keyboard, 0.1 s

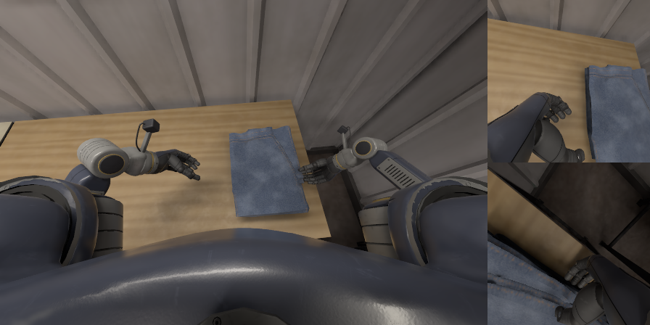R 242 622 237, -88 46 -9, 46 89 5, 47, tips 15 16 124, 21 78 126, 4 77 125, -12 79 122, -27 81 109. L -156 491 192, 73 65 -23, 28 -58 -77, 63, tips 15 -8 124, 21 -86 125, 4 -86 125, -13 -85 121, -28 -88 109. Base. Head 0 66. Camera 1523, 0 91 41, 100 0 0

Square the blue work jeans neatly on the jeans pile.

R> a2
